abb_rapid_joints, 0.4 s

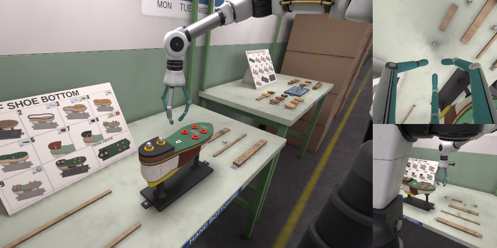R joints 97 27 -125 72 -73 63 54, 605 -127 137, 0 0 -100, -96 27 0, 38, tips 0 -25 199, 22 12 200, -22 13 200. Torso joints 450. Base. Camera 242 495 482, 39 -80 -45, -89 -46 5
MoveAbsJ [97.3,27.1,-124.5,72.2,-72.9,62.7,54.5], vmax, fine, tool0;
g_MoveTo 37.6;
Set_thumb [0.0,-25.1,199.4];
Set_index [21.9,12.2,199.8];
Set_middle [-22.0,12.9,199.7];
Set_torso [450.5];
Set_base [0.0,0.0,0.0];

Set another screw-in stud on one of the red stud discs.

MoveAbsJ [87.9,27.7,-123.7,62.3,-74.7,58.2,32.9], vmax, fine, tool0;
g_MoveTo 37.8;
Set_thumb [0.0,-24.7,200.2];
Set_index [22.1,12.4,199.9];
Set_middle [-21.4,12.5,199.6];
